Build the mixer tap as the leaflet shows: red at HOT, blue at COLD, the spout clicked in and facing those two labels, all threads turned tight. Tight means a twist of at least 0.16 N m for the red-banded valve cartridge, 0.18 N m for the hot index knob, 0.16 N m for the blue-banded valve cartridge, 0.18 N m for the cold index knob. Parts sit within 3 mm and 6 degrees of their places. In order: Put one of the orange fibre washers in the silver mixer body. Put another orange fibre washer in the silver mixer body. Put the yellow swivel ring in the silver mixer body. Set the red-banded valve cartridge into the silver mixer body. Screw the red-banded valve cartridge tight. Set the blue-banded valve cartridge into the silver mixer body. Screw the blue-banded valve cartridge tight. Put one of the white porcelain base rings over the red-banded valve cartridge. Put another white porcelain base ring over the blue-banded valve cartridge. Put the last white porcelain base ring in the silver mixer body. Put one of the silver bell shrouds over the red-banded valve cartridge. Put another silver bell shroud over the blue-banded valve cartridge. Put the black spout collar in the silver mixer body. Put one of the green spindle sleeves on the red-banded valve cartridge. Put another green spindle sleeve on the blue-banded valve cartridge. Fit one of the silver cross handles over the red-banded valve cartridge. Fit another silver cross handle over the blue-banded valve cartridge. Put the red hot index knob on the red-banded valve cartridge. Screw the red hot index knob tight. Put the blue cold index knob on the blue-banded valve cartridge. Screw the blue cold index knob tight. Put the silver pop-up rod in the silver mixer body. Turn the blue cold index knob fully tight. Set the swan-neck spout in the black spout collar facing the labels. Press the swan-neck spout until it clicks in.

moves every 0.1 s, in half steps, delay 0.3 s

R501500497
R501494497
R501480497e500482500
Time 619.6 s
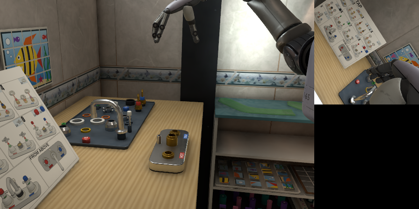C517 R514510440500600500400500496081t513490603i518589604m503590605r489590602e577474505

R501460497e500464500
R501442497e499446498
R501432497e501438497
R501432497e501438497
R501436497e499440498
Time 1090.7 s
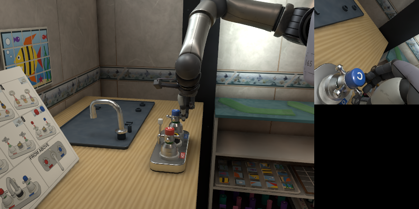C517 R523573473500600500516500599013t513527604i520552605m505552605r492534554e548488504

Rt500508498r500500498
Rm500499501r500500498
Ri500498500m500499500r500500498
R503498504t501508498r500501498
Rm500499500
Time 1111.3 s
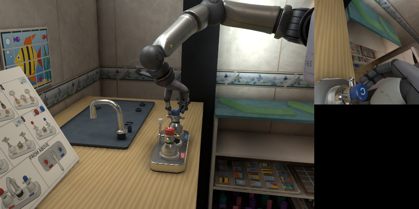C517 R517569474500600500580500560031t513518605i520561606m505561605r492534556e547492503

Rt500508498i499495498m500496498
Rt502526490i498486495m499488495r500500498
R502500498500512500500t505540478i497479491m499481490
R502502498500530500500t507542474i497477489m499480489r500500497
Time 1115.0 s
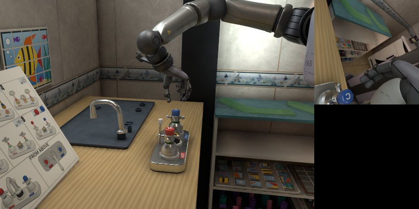C517 R517558474500600500588500547035t512515604i520563605m506563605r492534555e548488506

R502486498500422500500
R502486500500444500500
R502490500500468500500
hold
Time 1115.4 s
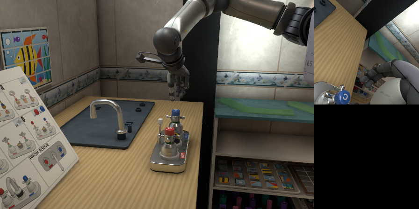C517 R517556474500600500544500590035t512515604i520563605m506563605r492534555e549482504

R502496498
R502498498500498500500
R502498498
R502498498
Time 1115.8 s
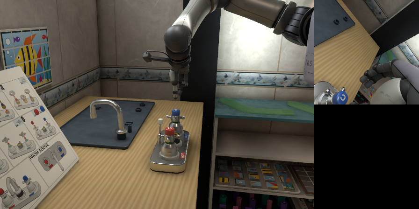C517 R517555474500600500521500598035t512515604i520563605m506563605r492534555e551479505

hold
B503498499
B511492495
B523484488
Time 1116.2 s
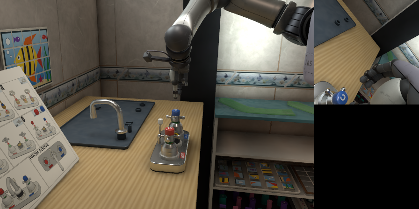C517 R517554474500600500520500598035t512515604i520563605m506563605r492534555e551479505

B536476482
B545470478
B550466476
B552464475
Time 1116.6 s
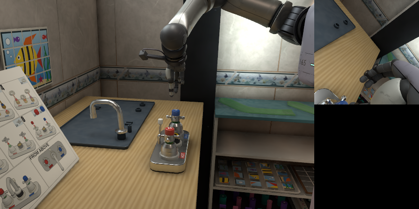C517 R512554479500600500522500598035t512515604i520563605m506563605r492534555e547479509

B551465475
B546468477
B537474481
B526482487
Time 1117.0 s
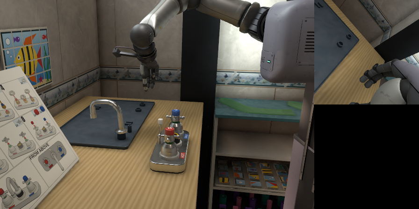C517 R492554500500600500528500596035t512515604i520563605m506563605r492534555e531479526

B514491493
hold
hold
hold
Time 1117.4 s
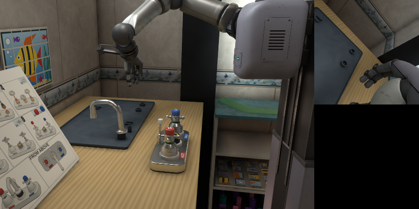C517 R479555515500600500533500594035t512515604i520563605m506563605r492534555e518479541

hold
hold
hold
hold
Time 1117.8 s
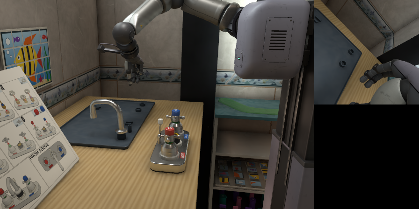C517 R480554515500600500533500594035t512515604i520563605m506563605r492534555e517479541

R503494495t500501500m499499500
R498480488496500501500t501504500i500498500m499498500
R489466474490500501500t502520495i499490498m499490497r500500499
R479458448484500503500t500503500i500498500m500498500r500500501
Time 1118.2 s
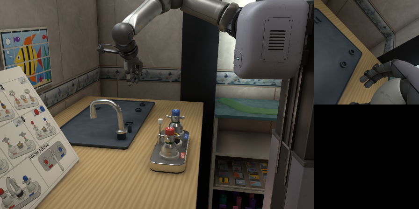C517 R479554515500600500533500594035t512515604i520563605m506563605r492534555e517479541

R468462422480498503500t501517495i499491498m500491497r500500499
R459474402476498504500t499493502i500502501m501502501r500500501
R454486393476498504500
R453494389474500504500m500504502
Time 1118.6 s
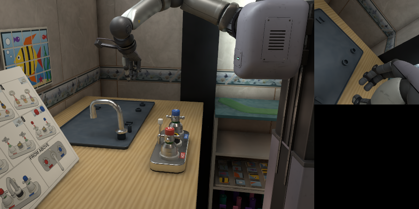C517 R477550511499600495533505594020t513526603i520557605m505558604r492534555e518478541

R455498391474500504500
R458502400476500504500
R465508413480498503500
R475518439486498503500
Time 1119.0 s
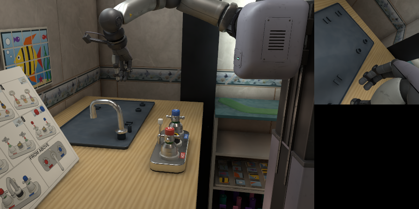C517 R470548494498598482532518593025t512521604i520558605m505559605r492534556e514479532

R489526466
R496522487496500501500
hold
hold
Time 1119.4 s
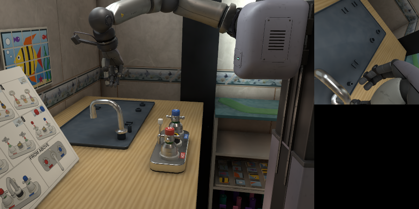C517 R464549481497596472532528591026t512520604i520559605m505559605r492534556e510482523

hold
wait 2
R504498499
hold
R504498499
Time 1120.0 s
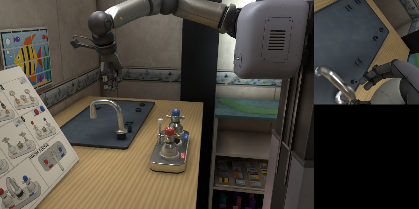C517 R464552480496595470532529590026t512520604i520559605m505559605r492534556e509484522

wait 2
R499520498499494498500
R499540496499490496500
R499554496499490496500
R499552496
R499540498
R502530499
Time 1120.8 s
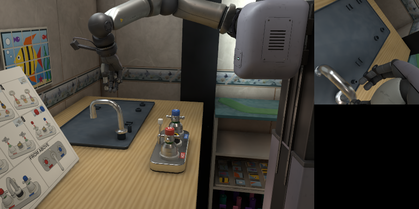C517 R464554480498595470530529591026t512520604i520559605m505559605r492534556e509485522

R502520499
R504514499t500504500i500496500m500496500
R502508499t500505500i500495500m500495500
Rt500505500i500495500m500495500
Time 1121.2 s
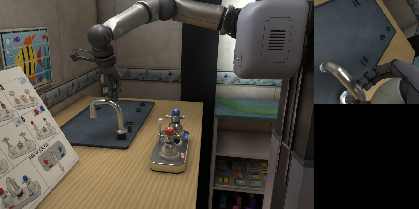C517 R463561480500595470528529591026t512520604i520559605m505559605r492534556e508489521

Rt500504500i500495500m500495500
Rt500499500i500495500m500499500
Rt501500500i500498500m500499500
Rt501509498i500497499m500496498r500500499
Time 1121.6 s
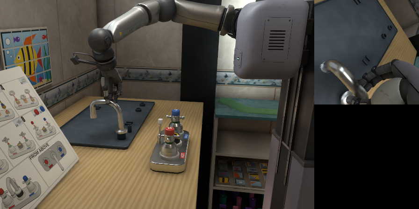C517 R464563480500595470528529591018t512524604i520554605m505555605r492534556e508490521

Rt502517495i499495498m500492497r500500497
Rt502521493i499492497m500490496
Ri499491497r500500497
Ri499490496r500500498
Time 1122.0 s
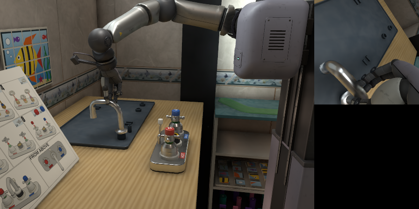C517 R464563480499595470528529591016t512524605i520552606m505553606r492534556e508490521

R501484497t502519493r500500498
R501460497501498502500m499490496r500500498
R501442497501488502500
R504440499501474502500r500500498
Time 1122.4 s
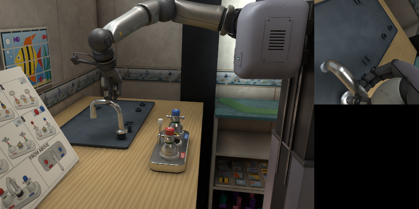C517 R464563480499595470528529591014t512526604i520551605m506553605r492534552e508490521

R505446496500462500500
R507452496500454500500
R508454493500450500500r500501498
R509456491501448502500
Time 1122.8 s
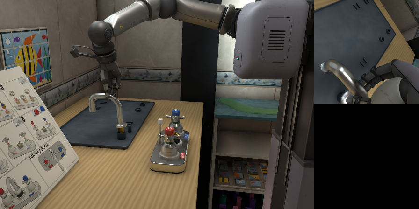C517 R463557480500595470523529593014t512526604i521551605m506553605r492534550e509487522

R511458490501448502500
R515460487501448502500
R518462484501450502500t503519493r500501500
R522466482500450500500
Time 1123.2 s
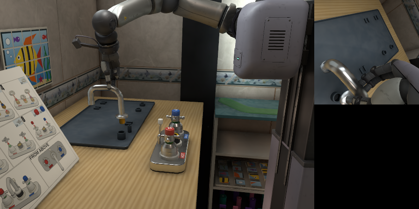C517 R465550479508595471498529596014t512526604i521551605m506553605r492535548e510482523

R523468480498450501500
R525470479498450501500
R527472479499448503500
R528474478501448502500
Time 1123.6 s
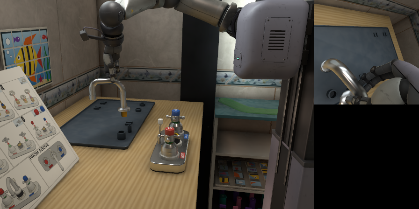C517 R467544477515595474472529591014t513526604i521552605m505553605r492535547e512478525

R532478475501448502500
R532480475500450500500
R534482474498450501500
R534482474498450501500
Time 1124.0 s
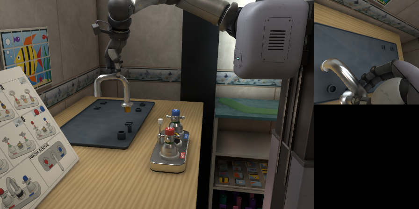C517 R471540474521595479447529580014t513526604i521552605m505553605r492536547e514475527

R534484476498450501500
R534488476500450500500
R536490475498450501500
R536492475498448501500
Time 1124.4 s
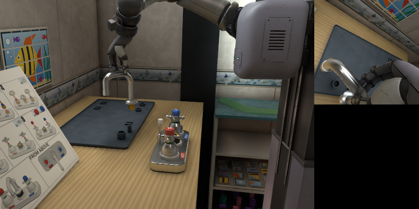C517 R476537470526595485427529562014t513526604i521552605m505553605r492536547e515473529

R538492475498448501500
R539492477500448500500
R539494477500450500500
R539496477500450500500
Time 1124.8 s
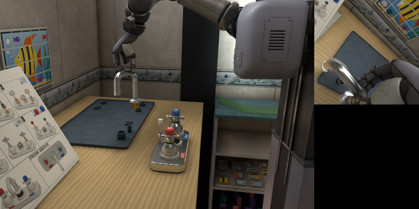C517 R481536467529595492413529540014t513526604i521552605m505553605r492536547e516472531

R539496477498450501500
R539496479497450499500
R540498480497450499500
R541498482497448499500
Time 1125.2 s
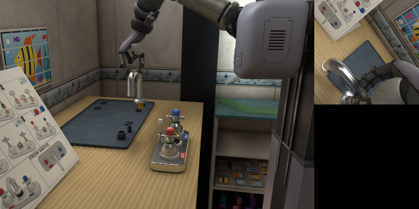C517 R487535464530596500405529514014t513526604i521552605m505553605r492536547e517472533

R542498480498448501500
R541498482500450500500t501519493r500501499
R542498482500450500500e497514509
R541498482499450498500e497514509
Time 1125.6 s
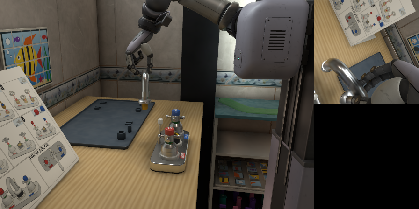C517 R493535461529595507405530487014t513526604i521552605m505553605r492536547e517473535

R543498484497448499500e497514509
R541498484497448499500e498510507
R544500486497450499500e498510507
R544500486499450498500e497512505
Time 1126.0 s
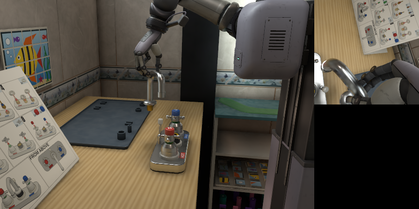C517 R499535458526595514413530462014t513526604i521552605m505553605r492537546e517474536

R544500486500450500500
R544500487500448500500
R542498488499450498500
R542498488499450498500
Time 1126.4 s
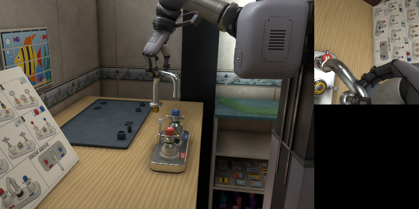C517 R506535456522596520427530439014t513526604i521552605m505553605r492537546e517476537

R542500488499450498500
R544500487499448498500
R545502489499448498500
R545502489499448498500
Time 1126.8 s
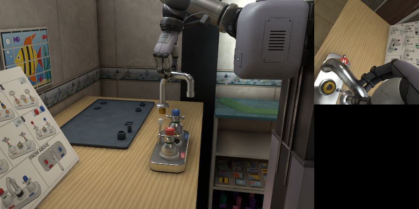C517 R512535455516595525447530421014t513526604i521552605m505553605r492537546e516477537

R539516491499456498500
R527538493500468500500
R516556497500482500500
R508562497
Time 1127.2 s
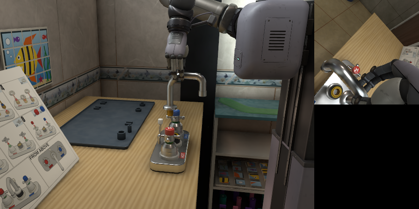C517 R519536454509595528471530409014t513526604i521552605m505553605r492537546e515479537

R504550499
hold
hold
hold
